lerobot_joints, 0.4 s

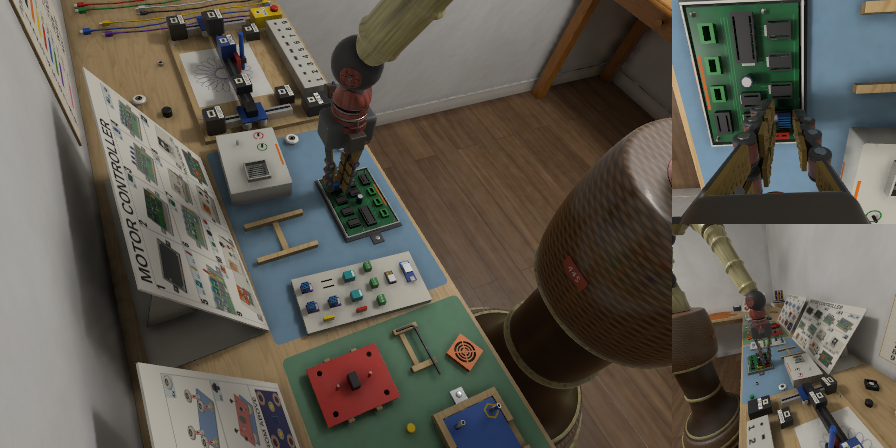R joints 32 38 34 79 1 28 -130, 546 -321 44, 1 0 -100, 99 13 1, 19. Torso joints 378. Base. Camera 788 252 755, -24 -54 -81, -96 28 10
{"j1.pos": 32.1, "j2.pos": 37.8, "j3.pos": 34.1, "j4.pos": 79.1, "j5.pos": 0.8, "j6.pos": 28.1, "j7.pos": -130.3, "grip.pos": 14, "t1.pos": 378.0, "forward.pos": 0.0, "left.pos": 0.0, "turn_left.pos": 0.0}

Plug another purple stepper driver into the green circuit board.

{"j1.pos": 28.0, "j2.pos": 34.2, "j3.pos": 33.4, "j4.pos": 81.2, "j5.pos": 0.6, "j6.pos": 30.3, "j7.pos": -125.5, "grip.pos": 17, "t1.pos": 378.0, "forward.pos": 0.0, "left.pos": 0.0, "turn_left.pos": 0.0}
